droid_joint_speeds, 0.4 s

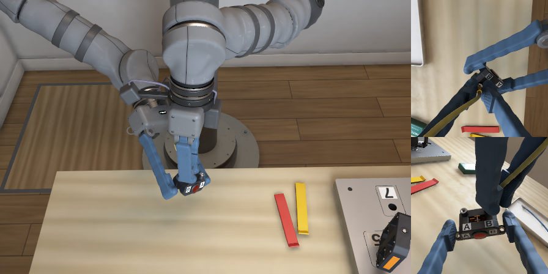R joints 82 20 -119 93 1 -49 93, 677 42 79, 80 47 -37, 60 -62 51, 72. L joints 62 3 -39 65 81 -129 165, 685 50 132, 20 -6 -98, -97 13 -20, 6. Camera 1055 113 698, -62 -5 -78, -6 100 -2

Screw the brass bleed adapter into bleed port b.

[0.00, 0.00, 0.00, 0.00, 0.00, 0.00, 0.00, 0.50, -0.01, 0.01, 0.00, 0.00, -0.01, 0.01, -0.01, 1.00]
